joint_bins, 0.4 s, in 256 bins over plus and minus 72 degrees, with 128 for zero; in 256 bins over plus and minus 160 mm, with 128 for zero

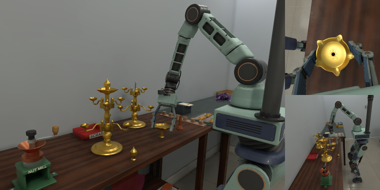R joints -1 41 -7 119 48 44 -156, 401 89 60, -15 45 -88, 95 32 0, 87. Torso joints 399. Base. Camera -218 913 413, 67 -72 -18, -73 -69 3

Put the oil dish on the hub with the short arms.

127 119 125 130 125 133 136 144 128 128 128 128
